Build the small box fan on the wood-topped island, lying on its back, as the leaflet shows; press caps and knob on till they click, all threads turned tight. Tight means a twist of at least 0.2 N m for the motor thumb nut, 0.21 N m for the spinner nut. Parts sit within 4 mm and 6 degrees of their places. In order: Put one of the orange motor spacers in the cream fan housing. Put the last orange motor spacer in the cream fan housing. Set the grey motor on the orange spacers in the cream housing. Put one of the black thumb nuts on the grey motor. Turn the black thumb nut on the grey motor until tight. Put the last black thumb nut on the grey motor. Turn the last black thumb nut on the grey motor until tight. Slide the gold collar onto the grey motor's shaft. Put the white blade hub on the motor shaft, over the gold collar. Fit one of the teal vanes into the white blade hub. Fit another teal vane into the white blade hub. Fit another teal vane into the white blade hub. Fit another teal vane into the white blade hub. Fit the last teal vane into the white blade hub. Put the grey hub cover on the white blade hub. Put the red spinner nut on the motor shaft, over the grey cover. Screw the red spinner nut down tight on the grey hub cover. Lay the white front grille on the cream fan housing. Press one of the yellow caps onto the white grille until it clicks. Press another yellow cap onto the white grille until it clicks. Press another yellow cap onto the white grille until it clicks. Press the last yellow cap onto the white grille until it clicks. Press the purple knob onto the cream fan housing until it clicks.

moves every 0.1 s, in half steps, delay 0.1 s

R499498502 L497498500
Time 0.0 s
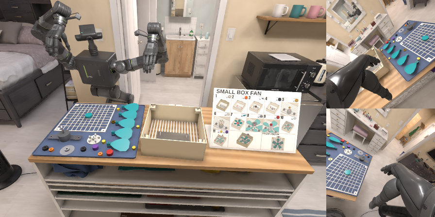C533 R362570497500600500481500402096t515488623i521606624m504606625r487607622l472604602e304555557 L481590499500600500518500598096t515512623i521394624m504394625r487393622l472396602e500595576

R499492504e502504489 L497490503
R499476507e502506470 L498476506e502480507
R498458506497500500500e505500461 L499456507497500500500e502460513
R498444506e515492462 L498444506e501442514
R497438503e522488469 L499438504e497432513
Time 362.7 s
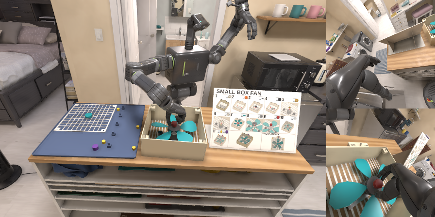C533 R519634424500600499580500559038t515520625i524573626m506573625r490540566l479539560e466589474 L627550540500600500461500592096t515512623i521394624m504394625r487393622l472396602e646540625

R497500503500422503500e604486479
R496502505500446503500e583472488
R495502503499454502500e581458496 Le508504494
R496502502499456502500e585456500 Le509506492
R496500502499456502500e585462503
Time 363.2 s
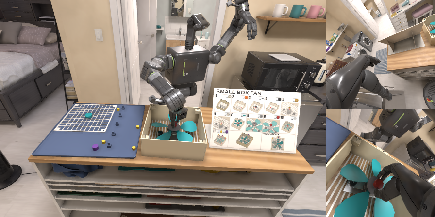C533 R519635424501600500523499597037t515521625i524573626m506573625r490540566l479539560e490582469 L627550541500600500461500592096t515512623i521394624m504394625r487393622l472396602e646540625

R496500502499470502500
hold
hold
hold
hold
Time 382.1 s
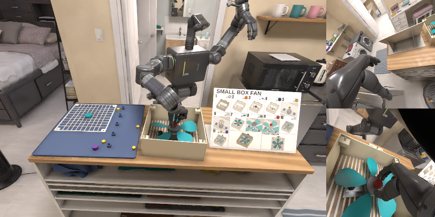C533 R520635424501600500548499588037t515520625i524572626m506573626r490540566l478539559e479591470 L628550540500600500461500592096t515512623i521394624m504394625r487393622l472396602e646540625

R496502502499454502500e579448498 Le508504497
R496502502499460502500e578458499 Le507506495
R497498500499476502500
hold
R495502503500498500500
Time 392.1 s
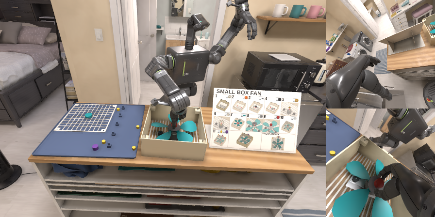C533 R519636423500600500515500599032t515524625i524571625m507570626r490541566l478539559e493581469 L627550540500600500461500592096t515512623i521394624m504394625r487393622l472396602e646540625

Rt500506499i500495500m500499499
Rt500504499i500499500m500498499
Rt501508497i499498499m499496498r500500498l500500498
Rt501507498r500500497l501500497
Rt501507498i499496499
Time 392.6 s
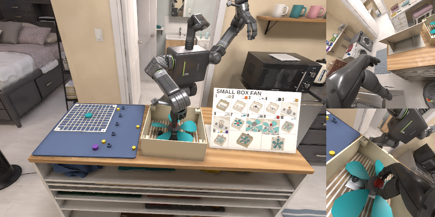C533 R519636424500600500515500599025t515527624i524568625m506567625r490541564l479539558e492581469 L627550540500600500461500592096t515512623i521394624m504394625r487393622l472396602e646540625

Rm500496499r500500497l501501498
R497500503498506499500r500500497l500500498
R497500503498544499500e470512501 Le508504497
R497502503500588500500r500501497l500501498e415524506
R495502503500618500500t500508498e376528517
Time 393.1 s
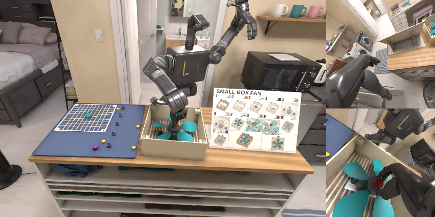C533 R520636424500600500531500595024t515527624i524567625m506566625r491540561l479539555e490581470 L628550541500600500461500592096t515512623i521394624m504394625r487393622l472396602e646540625

R493500502500628500500
R495498503498630499500r499501498l500501499
R495498503498628499500t502509498
R497498503500622497500t503508499l500500499
R497500503500618497500e420486558
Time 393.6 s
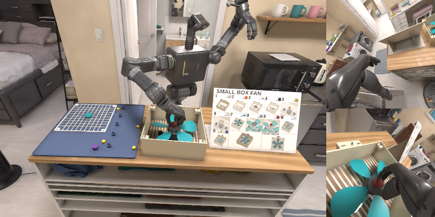C533 R519636424499600500599501511024t513528624i524567625m506566625r490542558l478541553e453584482 L627550541500600500461500592096t515512623i521394624m504394625r487393622l472396602e646540625

R497500503498608499500
R497500503498598499500
R497500503498588499500e481468528
R497500503498584499500e493470517
R499500504497582500500e498490506
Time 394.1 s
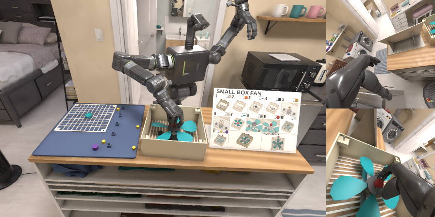C533 R519636424500600501581500441024t514528625i524567625m506566625r490542558l478541552e443581491 L627550541500600500461500592096t515512623i521394624m504394625r487393622l472396602e646540625

R497500503499582502500e505510491
R497500503499586502500e516516479
R499500502500594500500e533514465
R499500502499604502500e551504454
R499502502499614502500
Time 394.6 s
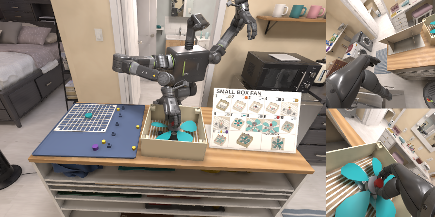C533 R519636424501600501512501401024t514528625i524568625m506566625r490542558l478541552e445583489 L627550541500600500461500592096t515512623i521394624m504394625r487393622l472396602e646540625

R499502502499622502500
R499500502500628503500e615462439
R499502502500630503500e630458443
R498500499500630503500
R497500500500630503500e625486458
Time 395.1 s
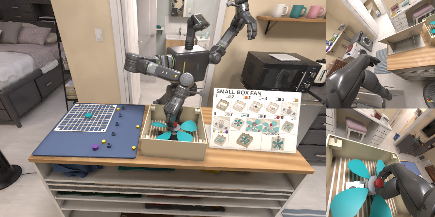C533 R519636424501600500427501431024t514528625i524567625m506566625r490542558l478541552e462577479 L627550541500600500461500592096t515512623i521394624m504394625r487393622l472396602e646540625

R497502500503630503500e618492468
R497502500503628503500e615490478
R497500500502630501500e609504479
R497500500500620503500e594508487
R496500502500582503500t504508498i499495499
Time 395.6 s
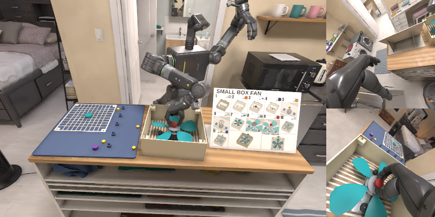C533 R520636424501600500405501531024t514528625i524567625m506566625r490542558l478541552e486575472 L627550541500600500461500592096t515512623i521394624m504394625r487393622l472396602e646540625

R496500502
R496500502500508500500
hold
hold
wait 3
Rt501504499i500498499m500499500
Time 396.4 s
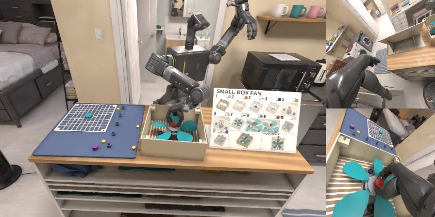C533 R520636424500600500416500554025t514527624i524567625m506566626r490542558l478541552e493576471 L627550541500600500461500592096t515512623i521394624m504394625r487393622l472396602e646540625

Rt500501500i500499500m500499500
Rt500499500i500501500m500501500
Rt500498500i500502500m500502500
R496500502t501498500i500503500m500503500
Rt501497500i500503500m500503500
Rt501495500i500504500m500504500r500499502l500499502
Rt500496500i500502500r500497503l501498503
Rm500502500r500499506l501498503
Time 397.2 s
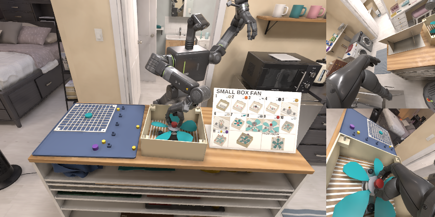C533 R519636424500600500416500554035t515522625i524572625m506571626r490541559l478540553e493576471 L627550541500600500461500592096t515512623i521394624m504394625r487393622l472396602e646540625

Rr500500505l501498503
Rl500500502
Rr500500502l500500502
R496498502500474500500r500500502e511488502
R496496502500428500500l501500502
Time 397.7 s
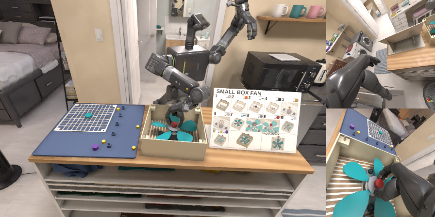C533 R520636424500600500415500553037t515520625i524573626m506572626r490540565l478539558e493576471 L627550541500600500461500592096t515512623i521394624m504394625r487393622l472396602e646540625

R495494503500388500500
R496496505500372500500e439462524
R496498505500368500500
R497500503500370500500
R497500503501368498500e394528524
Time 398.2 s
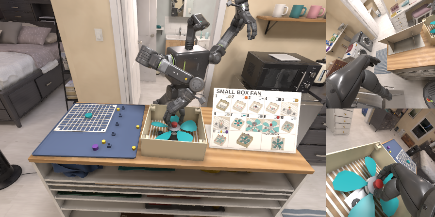C533 R519635424500600500407500463037t515520625i524573626m506573626r490540566l479539559e480568476 L627550541500600500461500592096t515512623i521394624m504394625r487393622l472396602e646540625

R496500502500370500500
R493500502500370500500
R496500502500370500500
R496500502500374497500
R496498502500386497500
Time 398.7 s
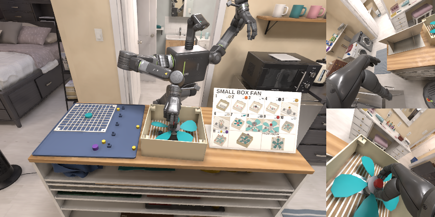C533 R519635424499600500491500400037t515520625i524573626m506573626r490540566l479539559e452577485 L627550541500600500461500592096t515512623i521394624m504394625r487393622l472396602e646540625

R494500500500396497500e458530527
R496502499500404497500
R494504498500410497500
R496506499501416498500
R496502499500442497500
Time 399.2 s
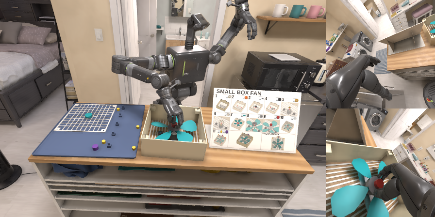C533 R519636424499600500573500431037t515520625i524573626m506573626r490540566l479539559e441586492 L627550541500600500461500592096t515512623i521394624m504394625r487393622l472396602e646540625

R497500500500472497500
R497500500
hold
hold
hold
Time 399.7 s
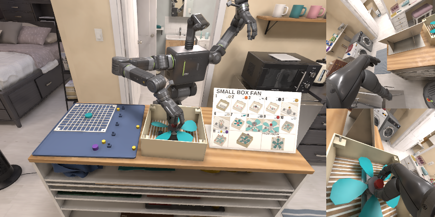C533 R519636424501600500580500441037t515520625i524573626m506573626r490540566l479539559e441587492 L627550541500600500461500592096t515512623i521394624m504394625r487393622l472396602e646540625

hold
R496500499
hold
R494500500
hold
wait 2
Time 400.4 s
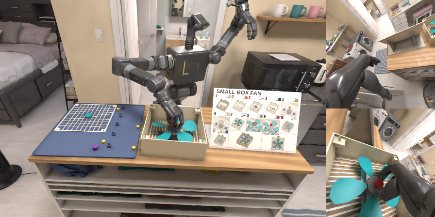C533 R519636424500600500580500441037t515520625i524573626m506573626r490540566l479539559e441587492 L627550541500600500461500592096t515512623i521394624m504394625r487393622l472396602e646540625

Rt500506500i500495500m500494500
R499498502
Rt500506500i500494500m500494500
Rt500505500i500494500m500494500
Rt500500499i500494500m500499500
R497500500500506500500t501509498i499496499m500496498r500500499
R496500502500534500500t502518495i499493497m500492496r500500497l500501498
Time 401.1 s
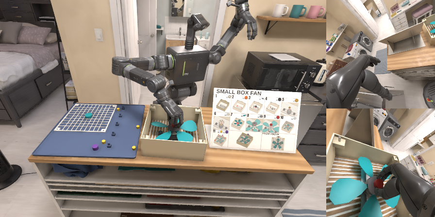C533 R519636424500600500580500441026t515525625i524566626m506566626r490540566l479539559e441587491 L627550541500600500461500592096t515512623i521394624m504394625r487393622l472396602e646540625

R496500502500564500500t502522494i499492497m500491496l501500497
R496500502500580500500i499491497r500500497l501500497
R497500500500572500500t503521493i498489497m500490496r500500497l501500497e519490485
R497500500500560500500t503521493r500500497
R497500500500550500500m499489496r500500497l500500498
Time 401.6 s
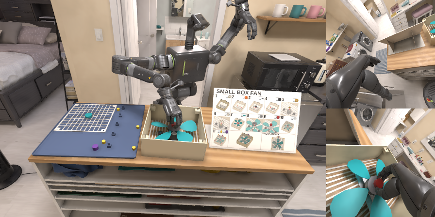C533 R519636424500600500542500409023t514528624i524566625m507565625r490540561l479539555e442586491 L627550541500600500461500592096t515512623i521394624m504394625r487393622l472396602e646540625

R497498500500546500500t504522493i498489497r500501497l500500498
R497500500500546500500t504523493l500501498
R497500500500548500500r500501498
R497500500500548500500r500501498l500501499
R497500500500546500500
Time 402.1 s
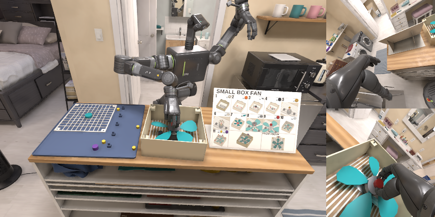C533 R519636424500600500508500400022t514527624i524565625m506564625r490541558l479540553e446584488 L627550541500600500461500592096t515512623i521394624m504394625r487393622l472396602e646540625

R497500500500546500500
R497500500500548500500t506524493r499501499l500501499e549478471
R497500500500548500500
R496500502502544501500
R496500502502534501500
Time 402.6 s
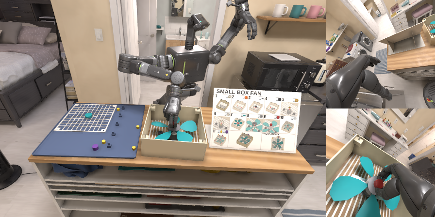C533 R519636424500600499470499405023t512527624i524565625m506565625r490542556l478541551e453580483 L627550541500600500461500592096t515512623i521394624m504394625r487393622l472396602e646540625

R496500502500524500500t508524493
R496500502500518500500
R496500502500518500500t509524492
R496500502500516500500
R496500502500516500500e529488488
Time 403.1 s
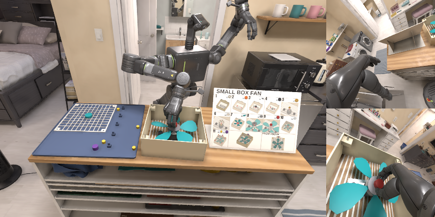C533 R519636424500600500451500413023t512527624i524565625m506565625r490542556l478541551e458579480 L627550541500600500461500592096t515512623i521394624m504394625r487393622l472396602e646540625

R494500500500516500500
R494500500500518500500t510524492m500488495
R496500502500518500500
R496500502500518500500
R496500502500516500500
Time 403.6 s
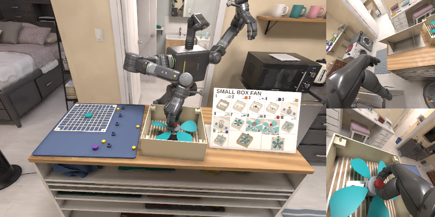C533 R519636424500600499440499420023t512527624i524565625m506566626r490542556l478541551e462577479 L627550541500600500461500592096t515512623i521394624m504394625r487393622l472396602e646540625

R496500502500520500500
R496500502500530500500e542488486
R495500503500538500500
R495500503500534500500
R495500503502524501500
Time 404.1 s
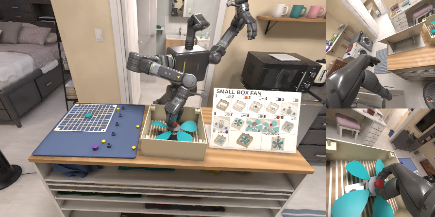C533 R520636424500600499425499434022t515528624i524564625m507566626r490542556l478541551e467576477 L627550541500600500461500592096t515512623i521394624m504394625r487393622l472396602e646540625

R495500503502518501500
R493500505501518498500t509523492m499486494e528492493
R497500503498496499500e507498498
Re504500498
hold
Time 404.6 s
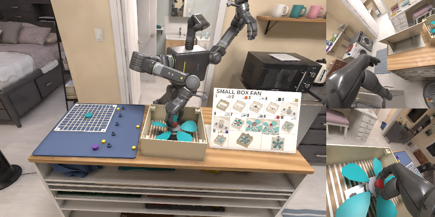C533 R520636424500600499418499443022t515528624i524563625m507566625r490542556l478541551e470575476 L627550540500600500461500592096t515512623i521394624m504394625r487393622l472396602e646540625

R496500502
hold
Rt504512497i499495499m499493498
R496498502503500500500t500499500i501500500m500499500
Ri500501500m500501500
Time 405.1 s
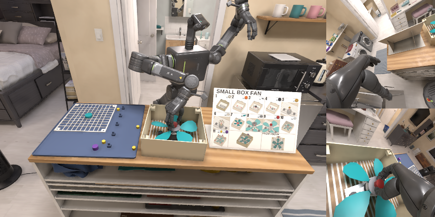C533 R520636424500600499420499440023t516528624i524564625m506567626r490542556l478541551e469576476 L627550541500600500461500592096t515512623i521394624m504394625r487393622l472396602e646540625

Rt500499500i500502500m500501500
R497488503501502498500t500499500i499502500m500502500
R495470503t500498500i500503500m500503500
R485452505t500492500i499509500m500508500r500499502l500500502
R467444511t500488499i499515499m500512499r500498506l500499503
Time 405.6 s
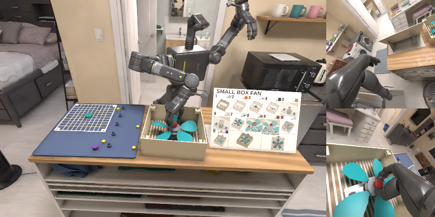C533 R519634424500600501420500440029t515524624i525568626m507569626r490542556l478541551e469575477 L627550541500600500461500592096t515512623i521394624m504394625r487393622l472396602e646540625

R438450520t500490500i499511500m500509500l501498506
R406464529500502500500t500495500i500505500m500504500
R379480538500504500500r500500502l500500503
R363490544500504500500r500500502l500500502e399528560
R357496548500504500500r500500502e398540570
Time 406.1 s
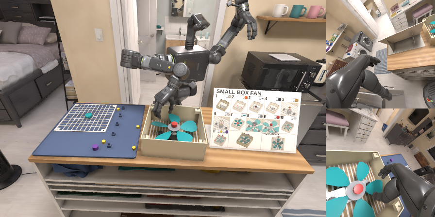C533 R500623430500600500419500442053t515513624i524581625m507580626r490540563l478540557e448577488 L627550541500600500461500592096t515512623i521394624m504394625r487393622l472396602e646540625

R356500546502504501500r500500502e406552574
R357506545502506501500r500500502l501500501
R357514545
R358520546500504500500
R357526548500504500500
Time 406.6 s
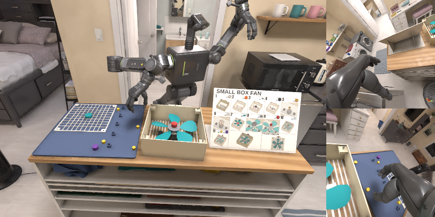C533 R466625441500600500417501444052t515513624i524581625m507580626r490540566l479539559e426596510 L627550541500600500461500592096t515512623i521394624m504394625r487393622l472396602e646540625

R357528548500506500500
R357528548
R357528545500504503500e479568591
R360528545500504503500e483538589
R357528545500506503500e487526587
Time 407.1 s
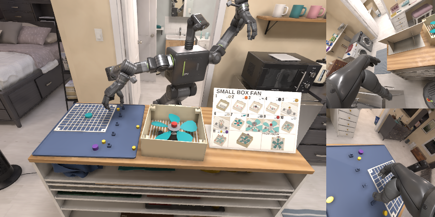C533 R436630452501600500415501447052t515513624i524581625m507580626r490540566l479539559e420614528 L627550541500600500461500592096t515512623i521394624m504394625r487393622l472396602e646540625

R356526546
R363526544500504500500
R375528539500504500500
R397534532
R426544523499502502500
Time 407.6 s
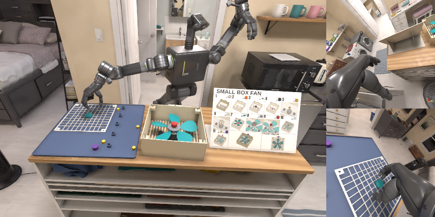C533 R403637463501600501413501450052t515513624i524581625m507580626r490540566l479539559e419621547 L627550541500600500461500592096t515512623i521394624m504394625r487393622l472396602e646540625

R453552514499502502500e506520524
R475550507
R490536502
hold
R499506502
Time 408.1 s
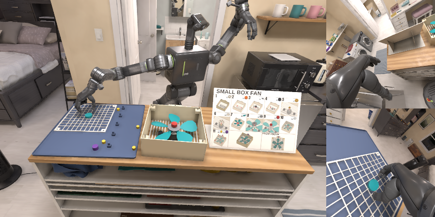C533 R392647466500600501413500451052t515513624i524581625m507580626r490540566l479539559e420625553 L627550541500600500461500592096t515512623i521394624m504394625r487393622l472396602e646540625

hold
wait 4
R498502499
hold
hold
hold
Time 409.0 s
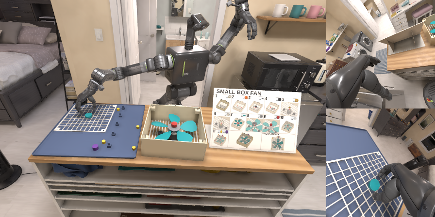C533 R393648466500600501413500451052t515513624i524581625m507580626r490540566l479539559e420625553 L627550541500600500461500592096t515512623i521394624m504394625r487393622l472396602e646540625

R497510500
R496518499
R496528499
R496530499
R496530502
R496524502
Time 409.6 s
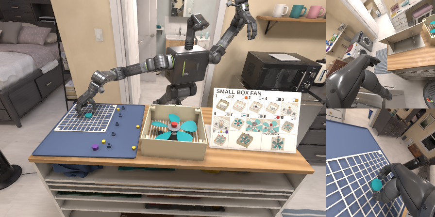C533 R393652466500600501413500451052t515513624i524581625m507580626r490540566l479539559e420625554 L627550541500600500461500592096t515512623i521394624m504394625r487393622l472396602e646540625

R497514500
R497506500
hold
hold
Rt500505500i500495500m500494500
hold
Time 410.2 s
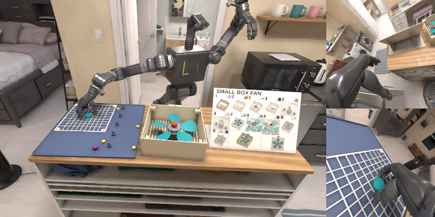C533 R392655466500600501413500451050t515514624i524579625m507579626r490540566l479539559e420626555 L627550541500600500461500592096t515512623i521394624m504394625r487393622l472396602e646540625

Rt500505500i500495500m500494500
Rt500504500i500495500m500494500
Rt500504500i500495500m500494500
Rt500504500i500495500m500499500
Rt500499500i500498500
Rt500511498i499495499m499493498r500500499l500500499
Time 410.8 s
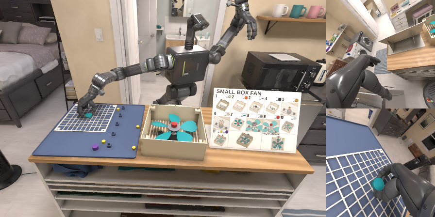C533 R392655466500600500413500451036t515520624i524572626m506572626r490540566l479539559e420626555 L627550541500600500461500592096t515512623i521394624m504394625r487393622l472396602e646540625

Rt501522495i499490498m499487496r500500497l500500497
Rt501522495i499489498
Rt502522495i499488498m500487496r500500497l501500497
Ri498489497r500500497
Rl501501498
Rt501522494r500501497l500500498
hold
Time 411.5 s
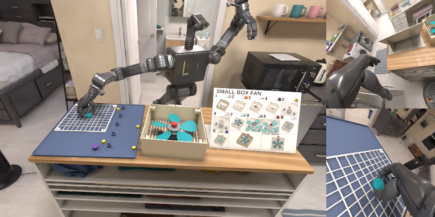C533 R392655466500600501413500451034t515521624i523570625m506570626r490541560l479540554e420626555 L627550541500600500461500592096t515512623i521394624m504394625r487393622l472396602e646540625

R499500502r500501497l500500498
R500486500
R504466498500498500500e499500489
R515438495500492500500r500501498l500501499
R533420489498486499500
R567416479500476500500t502526493i499488497m499487495r500501499l500501499
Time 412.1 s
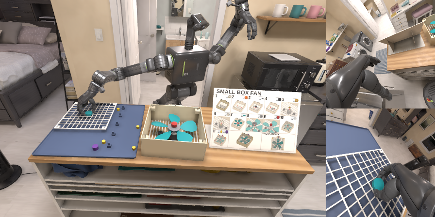C533 R395647465500600500414500448034t515521624i523570625m506570626r490542557l478541552e420624552 L627550541500600500461500592096t515512623i521394624m504394625r487393622l472396602e646540625

R596420470500468500500t502529491i499486496m499485494r500501499l500501499
R617426461500460500500t503531490i498485496m500484494e495474445
R622432461501458498500m500484494e496474441
R625438461501456498500i498485496e500470431
R628442460501456498500
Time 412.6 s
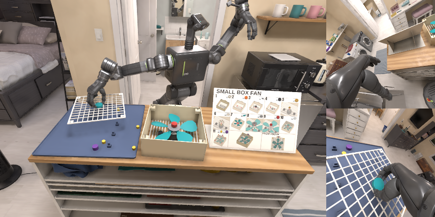C533 R420628456499600500433500426033t515522624i524570625m506570625r490543556l478542551e418618540 L627550541500600500461500592096t515512623i521394624m504394625r487393622l472396602e646540625

R632454459500454497500
R637466456500452497500
R639478457498452499500
R639482457498452499500
R639484457500452497500
